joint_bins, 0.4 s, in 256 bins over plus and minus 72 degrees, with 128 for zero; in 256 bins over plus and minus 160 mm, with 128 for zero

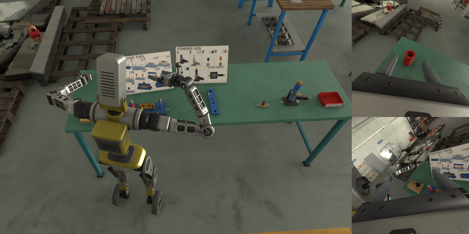R joints 25 79 28 130 -41 59 11, 289 -182 501, 37 91 -20, 83 -42 -36, 110. L joints 52 67 -72 81 16 -41 -97, 581 538 82, 74 43 -52, 51 -86 1, 64. Torso joints 470. Base. Camera -762 -533 1518, 60 14 -79, 22 -98 -1

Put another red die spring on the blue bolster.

128 128 128 128 128 128 128 255 129 116 127 106 127 137 125 106 128 128 128 128
